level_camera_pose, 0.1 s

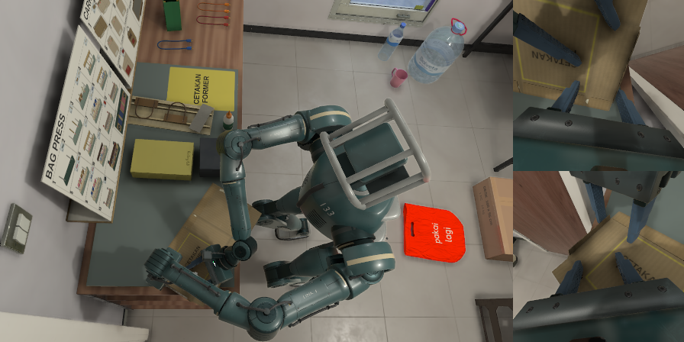R -46 1234 166, -70 64 -32, -42 0 91, 60. L -126 1226 178, 2 100 3, -50 3 -87, 67. Base. Camera 1259, 11 91 40, 99 -12 0
R489809292430564468458500591060 L469807294502600503450503413067 B500500500

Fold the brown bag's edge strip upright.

R489810292431565468458500591060 L470809297502600504450504413067
